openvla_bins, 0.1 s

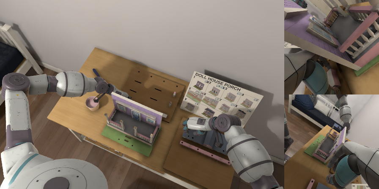R 268 199 1216, 0 45 89, -90 -39 19, 19, tips 21 39 153, 33 78 155, 9 77 154. L -120 31 1545, 16 13 98, -92 -34 19, 41, tips 22 -16 153, 22 -100 154, 9 -55 92. Base. Camera 1441, 0 -45 -89

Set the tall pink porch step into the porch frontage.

128 128 128 128 128 128 40 128 128 128 128 128 128 128 128 128 128 128 128 128 128 128 92 128 127 128 128 129 128 128 128 128 128 128 128
